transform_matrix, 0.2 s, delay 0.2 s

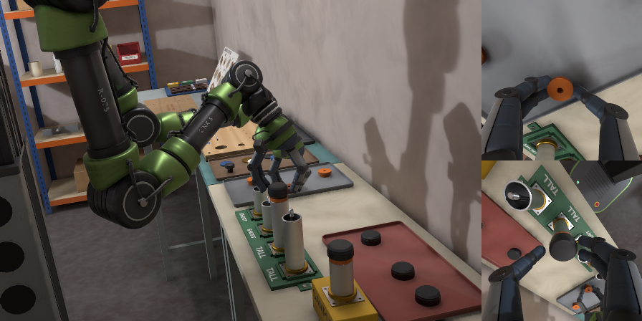R 438 -103 1004, -2 3 -100, -73 69 3, 50, tips 0 -34 145, 12 33 146, -12 33 146. L 584 197 864, -2 2 -100, 73 -68 -3, 31, tips 0 24 144, 12 -24 146, -12 -25 146. Base. Camera 68 -1099 1439, 27 91 -33, 94 -31 -10
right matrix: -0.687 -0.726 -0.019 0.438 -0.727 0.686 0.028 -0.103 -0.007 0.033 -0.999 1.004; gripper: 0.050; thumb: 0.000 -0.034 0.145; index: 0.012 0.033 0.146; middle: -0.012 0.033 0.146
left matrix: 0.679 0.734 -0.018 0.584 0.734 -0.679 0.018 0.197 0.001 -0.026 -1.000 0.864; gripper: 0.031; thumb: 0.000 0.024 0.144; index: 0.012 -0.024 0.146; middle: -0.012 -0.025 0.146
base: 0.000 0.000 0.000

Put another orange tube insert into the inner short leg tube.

right matrix: -0.687 -0.726 -0.019 0.443 -0.727 0.686 0.028 -0.109 -0.007 0.033 -0.999 1.027; gripper: 0.051
left matrix: 0.682 0.731 -0.019 0.580 0.731 -0.682 0.018 0.190 0.000 -0.026 -1.000 0.887; gripper: 0.016; thumb: 0.000 0.001 0.134; index: 0.012 -0.004 0.139; middle: -0.012 -0.004 0.139
